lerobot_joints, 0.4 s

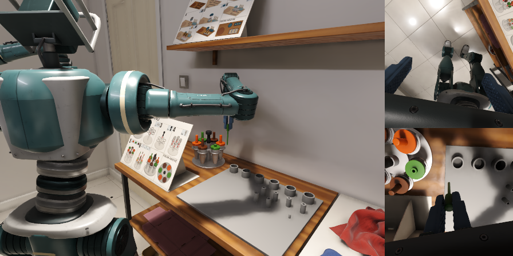R joints 71 79 -60 87 -94 102 -148, 418 -515 238, -1 0 -100, -43 -90 0, 12. L joints 123 49 -87 123 124 -101 78, 309 170 389, 0 0 -100, 0 -100 0, 110. Torso joints 471. Base. Camera -552 -432 511, 96 8 -28, 8 -100 -1
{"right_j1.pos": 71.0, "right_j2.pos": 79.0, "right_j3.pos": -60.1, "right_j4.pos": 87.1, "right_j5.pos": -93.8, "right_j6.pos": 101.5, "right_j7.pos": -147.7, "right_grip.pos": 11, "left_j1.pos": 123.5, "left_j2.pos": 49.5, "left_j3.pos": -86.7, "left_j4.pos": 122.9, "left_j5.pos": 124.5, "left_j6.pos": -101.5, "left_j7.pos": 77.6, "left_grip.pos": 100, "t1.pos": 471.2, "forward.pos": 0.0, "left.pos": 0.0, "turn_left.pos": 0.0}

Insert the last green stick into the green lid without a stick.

{"right_j1.pos": 75.6, "right_j2.pos": 65.0, "right_j3.pos": -60.1, "right_j4.pos": 79.6, "right_j5.pos": -98.9, "right_j6.pos": 106.0, "right_j7.pos": -155.6, "right_grip.pos": 0, "left_j1.pos": 123.5, "left_j2.pos": 49.4, "left_j3.pos": -86.6, "left_j4.pos": 122.9, "left_j5.pos": 124.6, "left_j6.pos": -101.4, "left_j7.pos": 77.7, "left_grip.pos": 100, "t1.pos": 471.2, "forward.pos": 0.0, "left.pos": 0.0, "turn_left.pos": 0.0}
